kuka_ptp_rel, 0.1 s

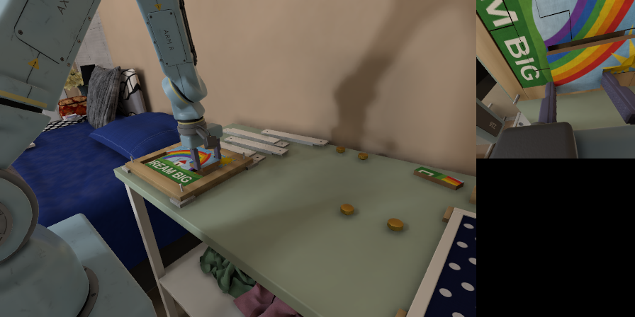R joints -4 34 20 124 -34 31 -54, 450 139 54, 0 0 -100, 100 2 0, 58. Torso joints 472. Base. Camera 119 -381 341, 60 67 -42, 71 -70 -10

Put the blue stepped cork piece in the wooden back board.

PTP_REL {A1 0.00, A2 0.18, A3 -0.02, A4 -0.03, A5 -0.04, A6 -0.06, A7 0.00}
GRIP(50.5)
